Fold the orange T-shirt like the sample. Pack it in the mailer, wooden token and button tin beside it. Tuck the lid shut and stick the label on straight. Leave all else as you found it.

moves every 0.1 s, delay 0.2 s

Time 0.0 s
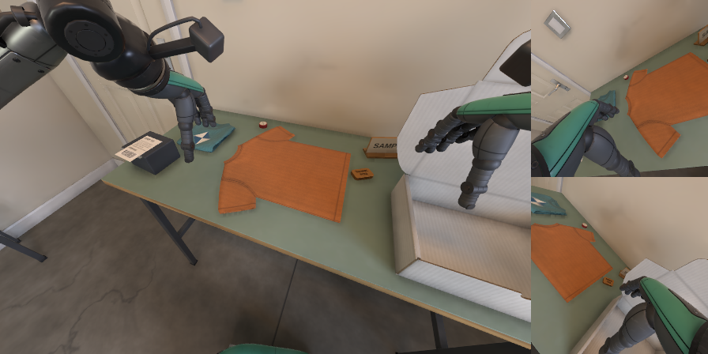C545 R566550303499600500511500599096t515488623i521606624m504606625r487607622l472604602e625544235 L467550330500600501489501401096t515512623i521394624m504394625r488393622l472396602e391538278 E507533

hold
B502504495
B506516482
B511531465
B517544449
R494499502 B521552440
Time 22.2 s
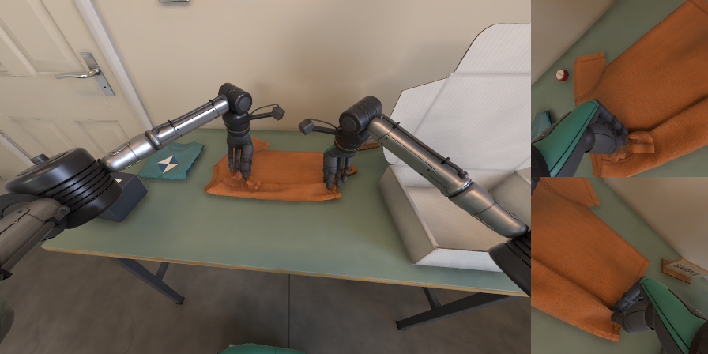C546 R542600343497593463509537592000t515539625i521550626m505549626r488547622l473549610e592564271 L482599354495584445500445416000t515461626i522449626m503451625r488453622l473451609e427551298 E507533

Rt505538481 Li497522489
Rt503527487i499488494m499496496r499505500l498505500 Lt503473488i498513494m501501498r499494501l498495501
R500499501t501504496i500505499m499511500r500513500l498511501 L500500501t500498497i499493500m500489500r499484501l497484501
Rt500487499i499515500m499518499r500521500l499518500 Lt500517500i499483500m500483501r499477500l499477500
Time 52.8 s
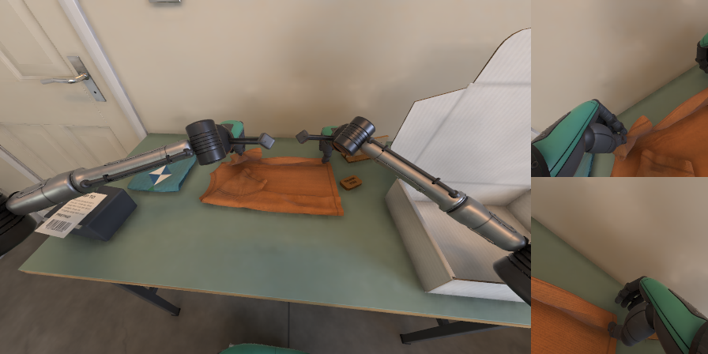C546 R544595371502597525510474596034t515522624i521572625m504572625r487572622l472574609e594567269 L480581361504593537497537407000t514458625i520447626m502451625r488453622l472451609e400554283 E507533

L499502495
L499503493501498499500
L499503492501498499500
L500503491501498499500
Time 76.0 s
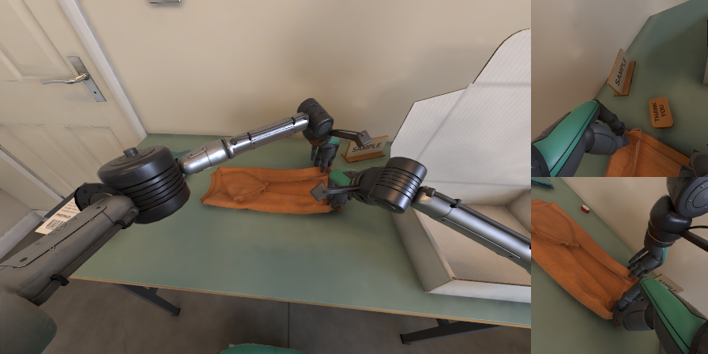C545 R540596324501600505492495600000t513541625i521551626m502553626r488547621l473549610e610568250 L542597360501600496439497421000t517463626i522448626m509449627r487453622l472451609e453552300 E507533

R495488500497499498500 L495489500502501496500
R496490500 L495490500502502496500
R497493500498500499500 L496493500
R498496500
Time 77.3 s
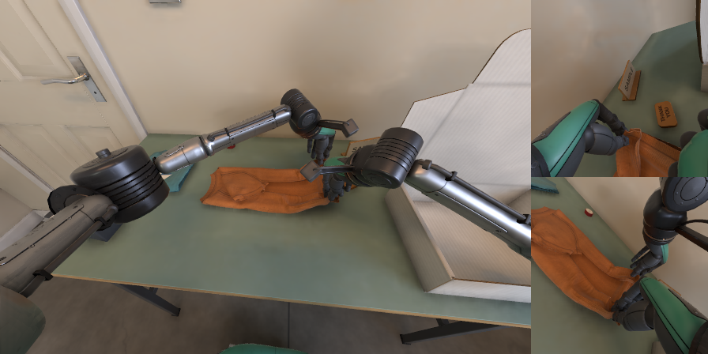C546 R536589324504600499491501600000t513542625i521551626m502553626r488547621l473549610e606566257 L539589360509600499437505422000t517463626i523448626m509449627r487453622l472451609e445552300 E507533

R490487501 L491487501500501498500e489496501
R490488500e493495512 L489488501499501497500e488498500
R489487501500499500500 L489487501499501497500
R488486501500499499500 L487486501500501497500
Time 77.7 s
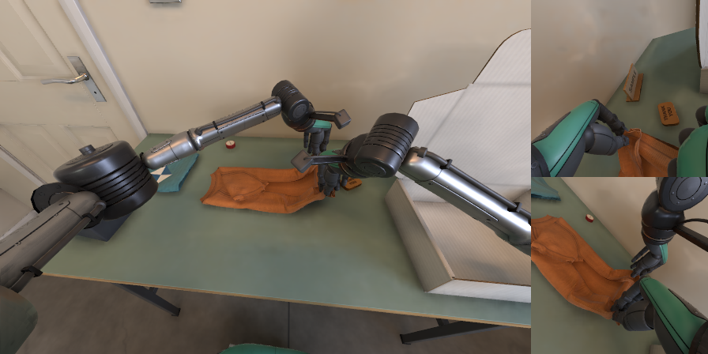C546 R532584324505600499491501600000t513542625i522552626m502553627r488547621l473549610e603565262 L535584360513599499436507423000t517463626i523448626m509449627r487453622l472451609e440550300 E507533

R487487500 L487487500500501498500
R486486501 L486487501500501497500
R486486501500500499500 L486487501500502497500
R485486501 L485486502500502497500
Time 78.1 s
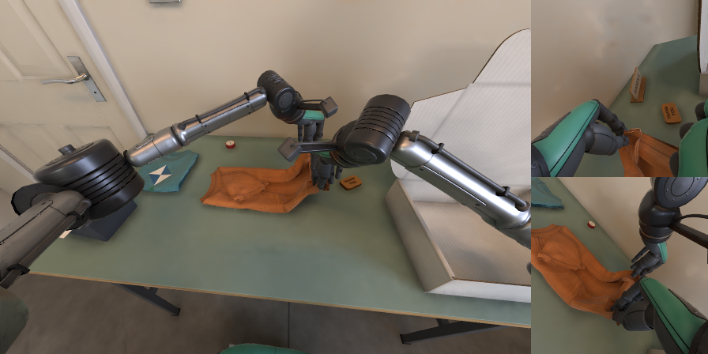C546 R527578325506600499490501599000t513542625i522552626m502553627r488547621l473549610e598563268 L530578361516599499436510424000t517463626i522448626m509449627r487453622l472451609e434549300 E507533

R484486501500499499500 L484486502499502497500
R483486501500499499500 L483486501499501497500
R483485501 L483486501500501497500
R482487501500500498500e484487515 L482487501500502497500
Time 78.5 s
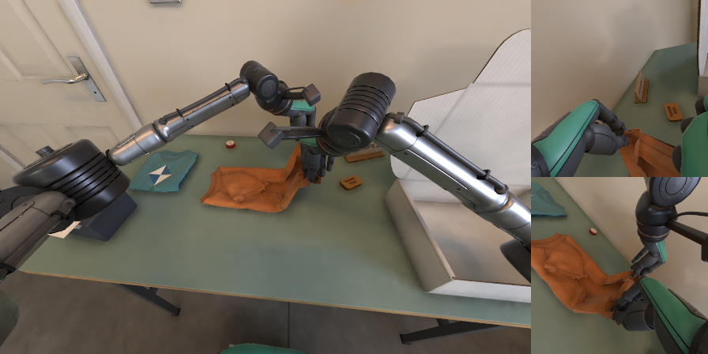C546 R521573325507600499489501599000t513542625i522552626m502553627r488547621l473549610e592561274 L524573361521598498434512426000t517463626i522448626m509449627r487453622l472451609e428549299 E507533

R482488502e487481515 L482488502500502496500
R481490502e489478514 L481490502500502496500
R481492502500499499500e489478512 L480492502500502496500
R480493502e487481511 L480494502500502496500
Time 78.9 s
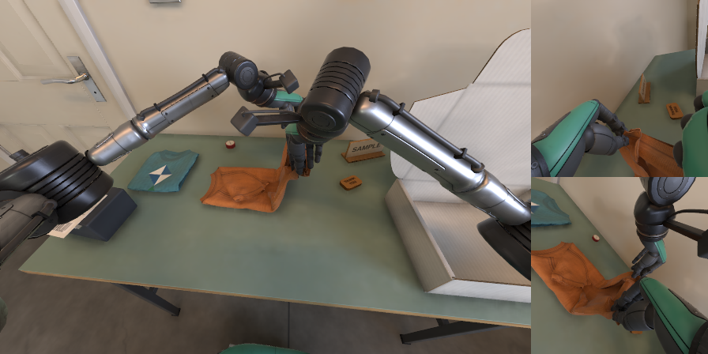C546 R514568326509600499489502599000t513542625i522552626m502553627r488547621l473549610e586554280 L516567362526597497433516427000t517463626i523448626m509449627r487453622l472451609e422549297 E507533

R479494501499499499500e484484510 L479495502500502496500
R479495501499500499500e484483510 L479496501500502496500
R479495502500500498500e484483509 L478495502500502496500
R479497502e482489508 L479498502500502496500
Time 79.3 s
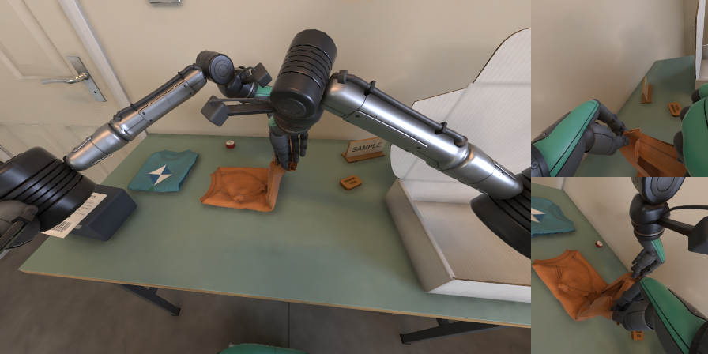C546 R504565327511599498488503599000t513542625i522552626m502553627r488547621l473549610e580547284 L507565363532595497432521430000t517463626i523448626m509449627r487453622l472451609e415550294 E507533

R480498501500499499500 L479498502500502496500
R481499501500499499500e483493506 L480499501500501497500
R481500501500499499500e486487505 L482500501500501497500
R482502501e488483504 L483502502500502497500
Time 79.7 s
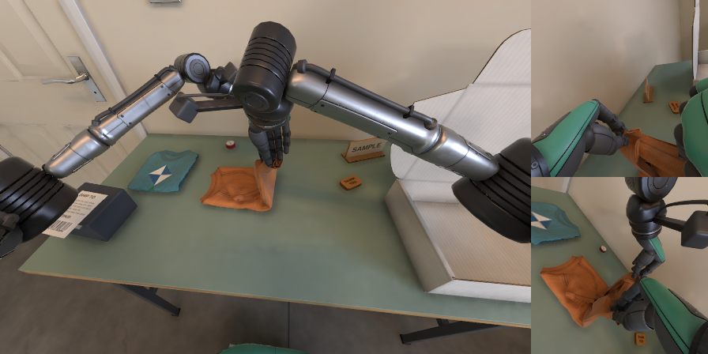C546 R497564327513599499488503599000t513542625i522552626m502553627r488547621l473549610e573543287 L499564363536593496431524431000t517463626i523448626m509449627r487453622l472451609e410552291 E507533

R483503501500500499500e489482503 L483504502500502497500
R484505501e489483503 L483506501500501497500
R485506501500499499500e489484503 L484507501500501497500
R486507502e489489502 L485508501500501497500
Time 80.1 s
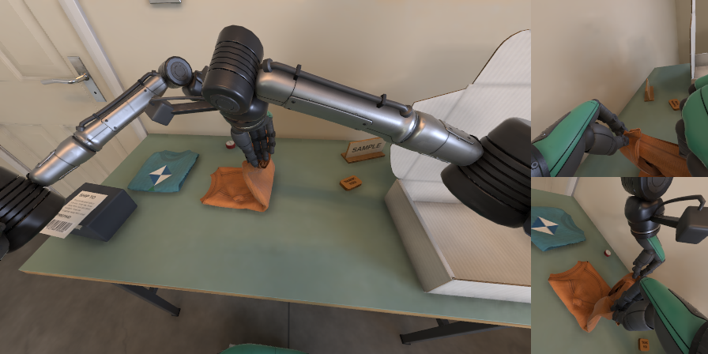C545 R490565328515599498487504599000t513542625i522552626m502553627r488547621l473549610e568536289 L492565364540592496431527433000t517463626i523448626m509449627r487453622l472451609e406554288 E507533

R487508501500500499500e487495502 L487508501500501497500
R488508501500500499500 L487508501501501497500
R488508500 L489510500501502498500
R491505501 L491505501500501498500
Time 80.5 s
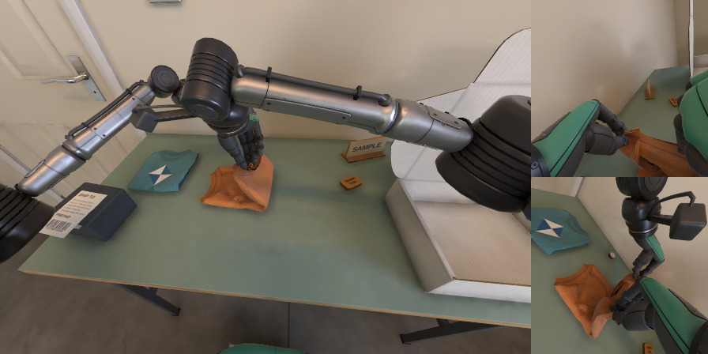C546 R484569328517599498487504599000t513542625i522552626m502553627r488547621l473549610e563533289 L486568364544590495431530434000t517463626i523448626m509449627r487453622l472451609e403556284 E507533

R496503500
L499500500500500500500
hold
hold
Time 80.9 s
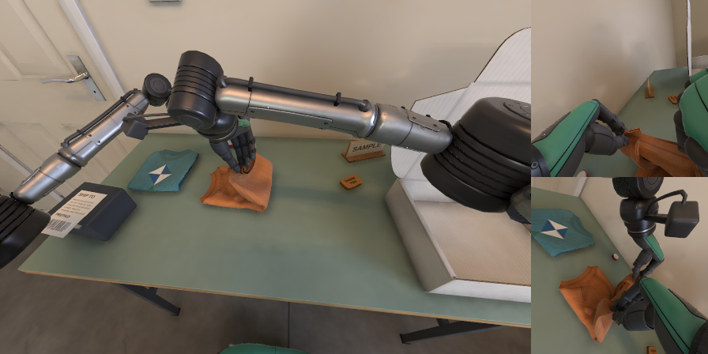C546 R481570329517599498486504599000t513542625i522552626m502553627r488547621l473549610e561533290 L484570365546589495431532435000t517463626i523448626m509449627r487453622l472451609e402557283 E507533

hold
R496503500 L496503500500500499500
R493506500500500499500 L493506500
R490508500 L489509501500501498500
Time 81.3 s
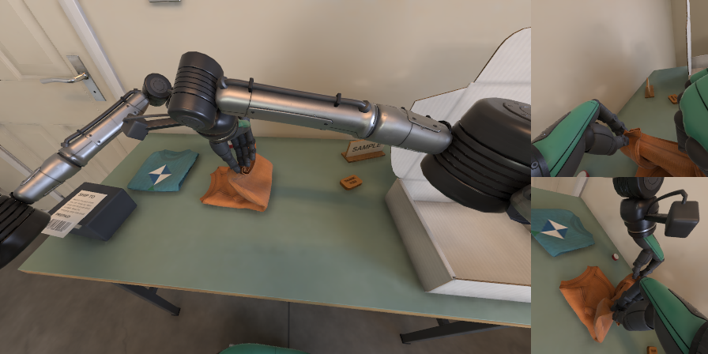C546 R480571329517599498486504599000t513542625i522552626m502553627r488547621l473549610e560533290 L483571365546589495431532435000t517463626i523448626m509449627r487453622l472451609e402557283 E507533

R489509501500500499500 L489510501501501498500
R488511501500499499500 L488511501500501497500e496503494
R488511501e488496500 L488512501500501497500
R487511501e488491500 L487512501500501498500
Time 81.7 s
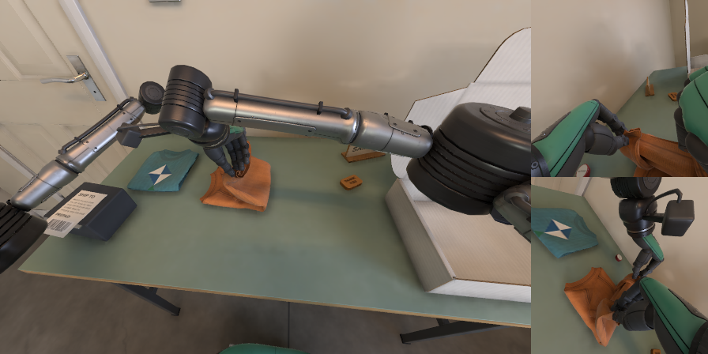C546 R476575329519598498486505599000t513542625i522552626m502553627r488547621l473549610e556535290 L479575365548587495431534436000t517462626i523448626m509449627r487453622l472451609e400559281 E507533

R488512501500500499500e487495500 L488514500500501498500
R488513500e486501499 L488512501501501497500
R488514501500500499500 L488514501
R488513501 L489513501501501498500
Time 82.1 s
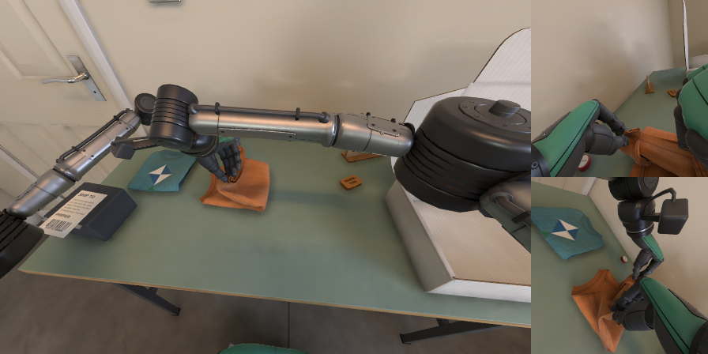C546 R471580330520598498486505599000t513542625i522552626m502553627r488547621l473549610e550533290 L474581366552586495432537437000t517462626i523448626m509449627r487453622l472451609e399562279 E507533

R489514500 L489514500500501498500
R491513500 L490513500500501498500
R492512500500499499500e490510499 L491512501500501498500
R493510500 L493511501
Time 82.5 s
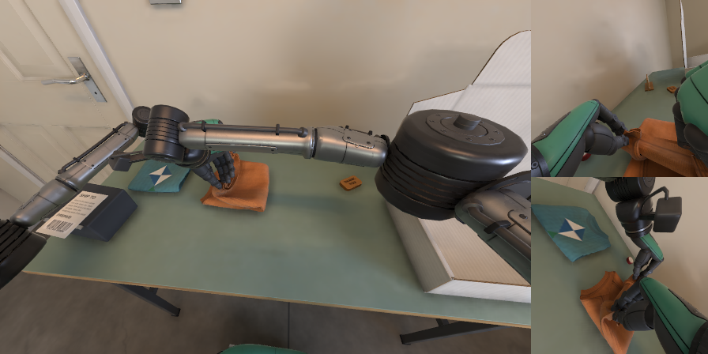C545 R467586330521598498486505599000t513542625i522552626m502553627r488547621l473549610e545536289 L469586366554584495432540438000t517462626i523448626m509449627r487453622l472451609e399564277 E507533

R493509500 L494510500500501499500
R496505501 L496505500
R499502500
hold
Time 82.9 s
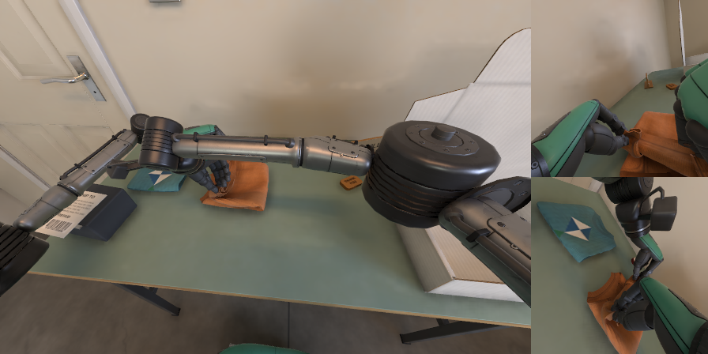C546 R464590330522598498485505599000t513542625i522552626m502553627r488547621l473549610e542539289 L467590366555583494432541439000t517462626i523448626m509449627r487453622l472451609e400566276 E507533

hold
hold
R498501500499499498500 L498500500500500498500
R496502500498497496500 L496502500500500495500
R494503499498495494500 L494503500500500493500
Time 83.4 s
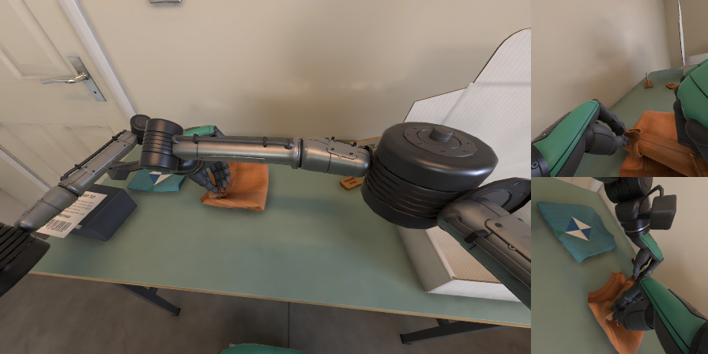C546 R464590330522597498484506599000t513542625i522552626m502553627r488547621l473549610e542539288 L466590366556583494432541439000t517462626i523448626m509449627r487453622l472451609e400566276 E507533

R494503500498495494500 L493504500500500492500
R494504500498495494500 L493503501499500492500
R494504500498495494500 L493504500499500493500
R495504500498495494500 L494503500499500493500
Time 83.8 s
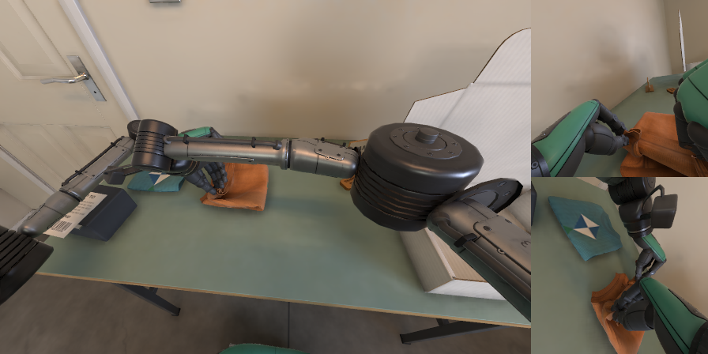C546 R462591330530595496479510597000t513542625i522552626m502553627r488547621l473549610e536538287 L464591366563577494437547439000t517462626i523448626m509449627r487453622l472451609e401569275 E507533

R495503500498496495500 L496503500500501494500
hold
R499500499500499500500 L499500500500500499500
hold
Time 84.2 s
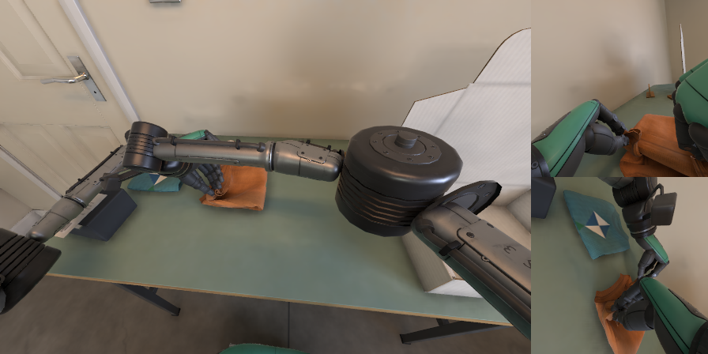C546 R460593330537593496474515595000t513543625i522552626m502553627r488547621l473549610e532538286 L463592367570571493441553439000t517462626i523448626m509449627r487453622l472451609e403571275 E507533

hold
hold
Rt506536481i496478489 Lt503460480i496520491
Rt505525488i497486493m502493495r499505501l499504500 Lt502471487i498510496m496506496r500495500l499495501
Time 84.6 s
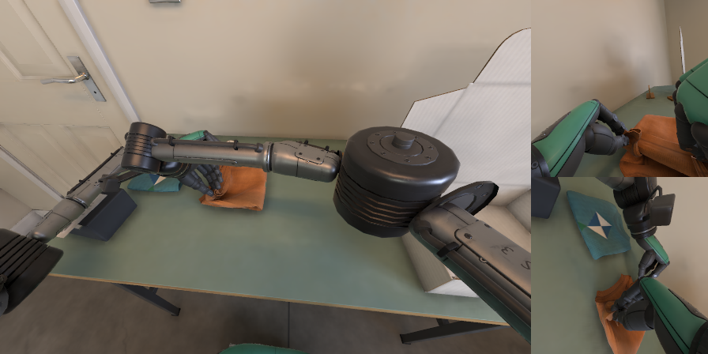C546 R460593330537593496473514595000t513543625i522552626m502553627r488547621l473549610e532538286 L462592366570571493441553439000t517462626i523447626m509449627r487453622l472451609e402571275 E507533

Rt503502497i498502499m501505498r499514501l498512501 Lt499493495i498496499m496496497r500488500l499490501
Rt502486500i499513500m501512499r500517500l499521501 Lt498509498i498488499m497487498r500483501l499484500
Rt503482500i501512499m502512499r501512500l500515500 Lt499513499i499486500m498488499r500484500l501485499
Rt502482501i501513499m501510500r501508500 Lt499516501i499487499m498487500
Rt500492500i500506499m501504500l501502499 Lt500507501i500495500m499495500l501494500
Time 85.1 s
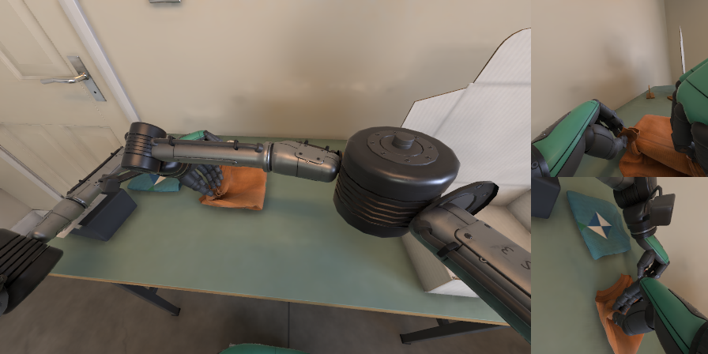C546 R460593330537593496474514595014t515533624i521562626m503564625r487563622l471567611e532538286 L462592366570571493441553439014t515467624i521437626m505438625r487437622l472436610e402571275 E507533

Rt500499500i500502500r500503500 Lt500501500i500500499
Ri500499500m500499500 Li500502500l500499500
hold
hold
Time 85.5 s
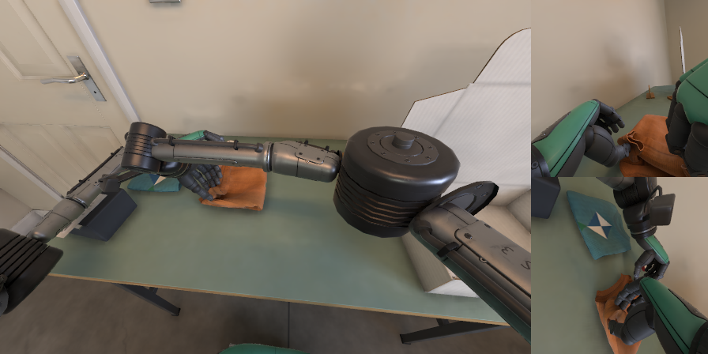C546 R460593330537593496474514595025t515526624i521567625m504567625r488567622l472569610e532538286 L462592366570571493441553439025t515473624i521433625m504433625r487433622l473431609e402571275 E507533

R500500500 L500500500
R499501500 L499501500
R497502500 L497501500
R495502500500500502500 L495501500
R493501501500500503500 L493501501500500501500
R492500501501500504500 L491501501500500502500
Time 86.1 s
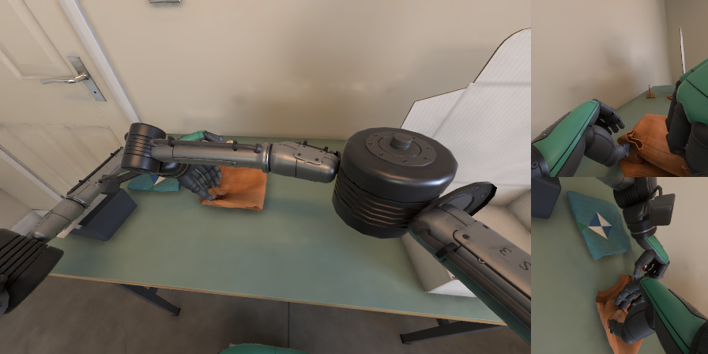C546 R459593330537593496474514595025t515526624i521567625m504567625r488567622l472569610e531539286 L461593367570571493441553439025t515473624i521433625m504433625r487433622l473431609e402571275 E507533

R490500501501500506500t500503500r500495500l500496500 L490500501500500504500
R489499500501500507500t501507499i500497500m500498500 L489498501501500505500
R489496500501500507500t501507498l500496500 L489495501501500506500
R490493501501500507500t500505499r500497500l500497500 L489493501501500507500e492488501
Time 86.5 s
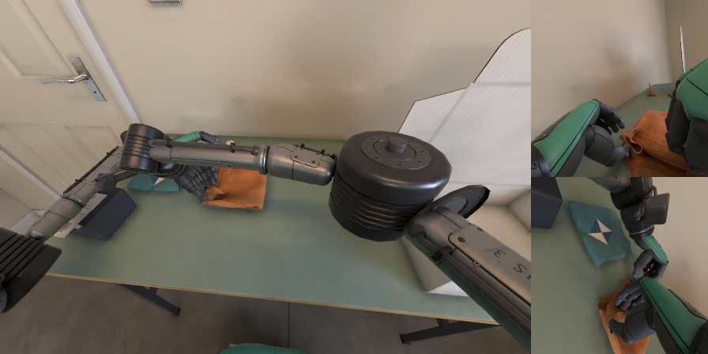C546 R456594331530595497473512595024t515528624i521567625m504567625r488565622l472567610e531540285 L458593367568573493439550439025t515473624i521433625m504433625r487433622l473431609e401570275 E507533

R491491501501500508500t500501500m500498500 L490491501501500509500
R492489501501500508500t499493501i500502500m500502500r500505500l500505500 L491488501501500511500
R494486501501500507500t499493501 L494485500501500513500
R496484501501500507500 L496483500501500513500
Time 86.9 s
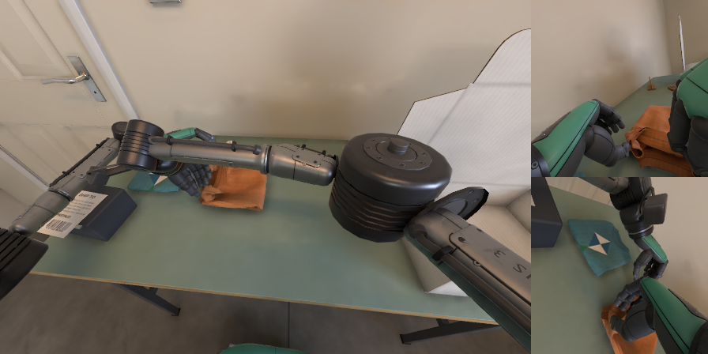C546 R451591331520598498472508596016t516533623i521564625m504564625r488561622l472563610e532540286 L453591368559580494434544439025t515473624i521433625m504433625r487433622l473431609e398565276 E507533

R498489500t500498501 L498488500501500509500
R499496500500500502500 L500495500
hold
hold
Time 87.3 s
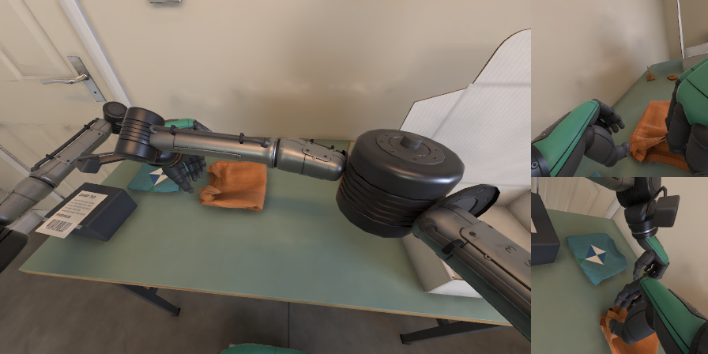C545 R449586332512599499471504596025t515527624i521566625m504567625r488567622l472569610e534539287 L451586368546588495428535440025t515473624i521433625m504433625r487433622l473431609e396561276 E507533

R503497500499496500500t500497500i500503500m500503500r500503500l500503500 L502497504500499502500t500504500i500496500m500497500r500496500l500496500
R505493500499493501500t500492500i500509500m500508500r500509500l500509500 L503495508500498504500t500509500i500491500m500491500r500491500l500491500
R507490500500490502500t500490500i500510500m500509500r500510500l500510500e518495505 L505494510500498506500t500513500i500487500m500487500r500486500l501489500
R508490500500489502500t500493500m500507500e520495505 L505496511500498506500l500492500
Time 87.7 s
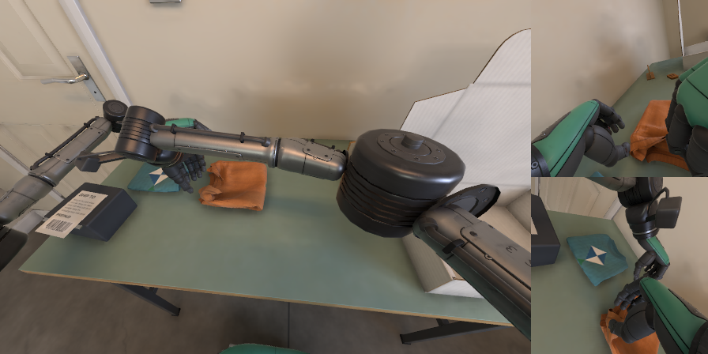C546 R450586332512599499468505595028t515525625i521568625m504568625r488569622l472571610e536539287 L451585369545589496428533439029t515475624i521431625m504431625r487431622l473429609e397560278 E507533

R508491500499488502500e520492504 L505497512500497507500i500494500l500494500
R508491501499488503500e520490504 L505496513500496508500
R509491501499487503500e521492503 L506495514500496508500
R510494501499487503500 L506497514499496508500
